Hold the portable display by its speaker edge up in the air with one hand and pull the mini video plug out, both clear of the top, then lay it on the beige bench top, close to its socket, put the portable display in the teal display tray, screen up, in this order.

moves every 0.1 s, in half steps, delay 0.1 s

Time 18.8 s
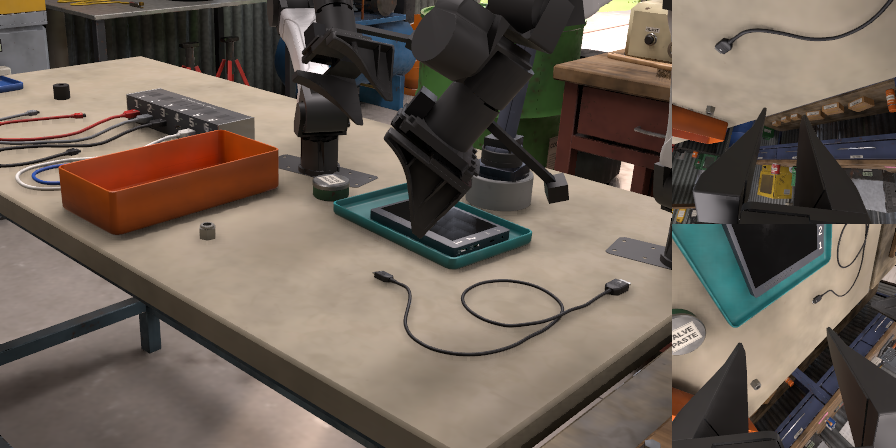C522 R518575550518573434551436443075 L525588463447584511482502402032

hold
hold
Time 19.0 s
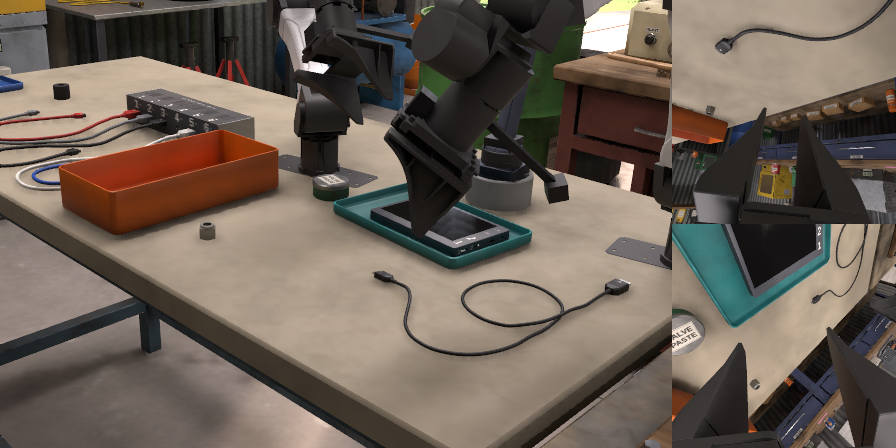C522 R519575550518573434552436443075 L525588463447584511482502402032

hold
hold
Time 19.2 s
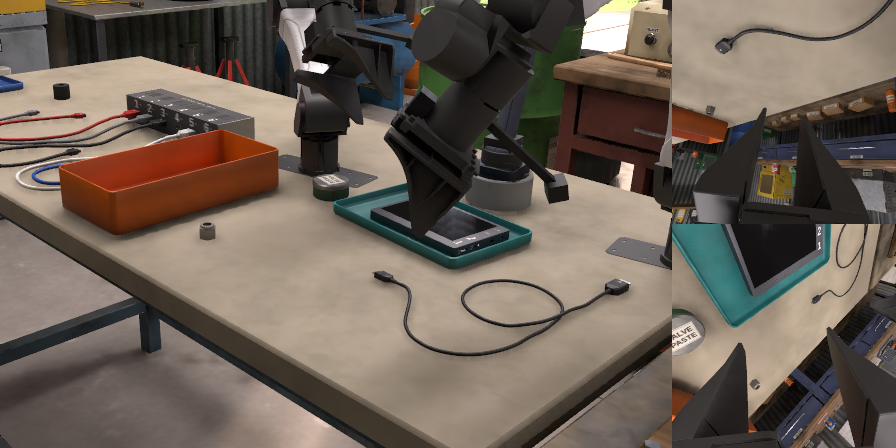C522 R519575550518573434552436443075 L525588463447584511482502402032

hold
hold
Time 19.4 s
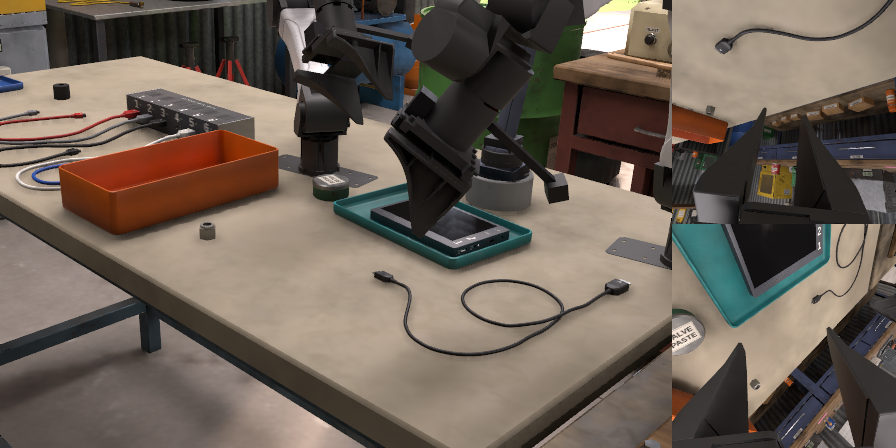C522 R519575550518573434552436443075 L525588463447584511482502402032

hold
hold
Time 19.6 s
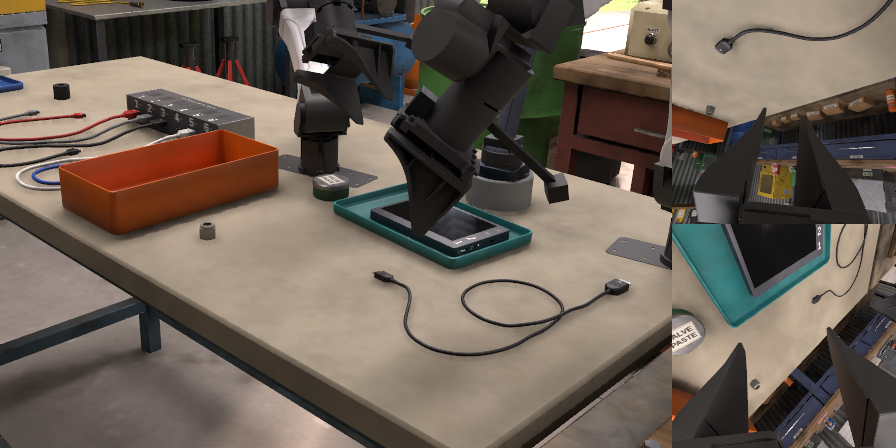C522 R519575550518573434552436443075 L525588463447584511482502402032

done
